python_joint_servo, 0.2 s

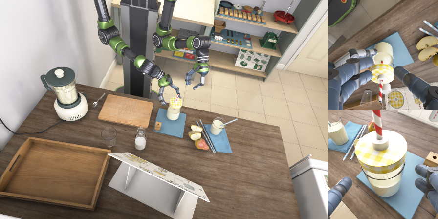R joints -58 9 82 44 -37 64, 410 320 118, 63 53 -57, 64 -77 0, 93, tips 0 -56 146, 12 55 147, -12 55 147. L joints 48 -13 136 14 -81 -167, 358 417 218, 26 -22 -94, 64 77 0, 30, tips 0 24 145, 12 -23 146, -12 -23 147. Torso joints 666. Base. Camera 1220 289 1010, -63 0 -78, -15 98 12
right.servo_j([-1.004, 0.151, 1.423, 0.767, -0.654, 1.113])
right.gripper.move(0.093)
right.move_thumb(0.000, -0.056, 0.146)
right.move_index(0.012, 0.055, 0.147)
right.move_middle(-0.012, 0.055, 0.147)
left.servo_j([0.833, -0.236, 2.381, 0.243, -1.414, -2.916])
left.gripper.move(0.030)
left.move_thumb(0.000, 0.024, 0.145)
left.move_index(0.012, -0.023, 0.146)
left.move_middle(-0.012, -0.023, 0.147)
torso.move(0.666)
base.move(0.000, 0.000, 0.000)

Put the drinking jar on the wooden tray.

right.servo_j([-0.988, 0.231, 1.264, 0.860, -0.612, 0.998])
right.gripper.move(0.089)
right.move_thumb(0.000, -0.053, 0.146)
right.move_index(0.012, 0.052, 0.147)
right.move_middle(-0.012, 0.052, 0.147)
